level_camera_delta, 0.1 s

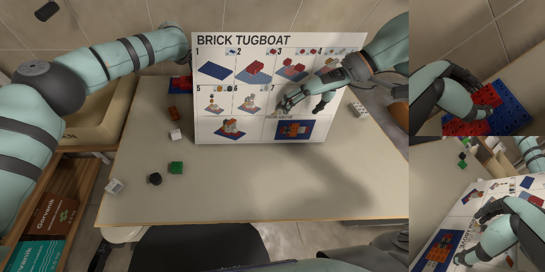R 261 307 282, 0 100 0, -100 0 6, 64, tips 12 0 105, 17 78 106, 3 77 106. L -27 381 534, 26 96 0, 2 -1 -100, 27, tips 13 -19 104, 17 -57 105, 3 -58 105. Base. Camera 1336, 1 84 54, 100 -1 0

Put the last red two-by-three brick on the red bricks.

R499500500500500500501t500500500i500500500m500500500 L505501501501500500485t502484496i500511497m500506498 B500500500
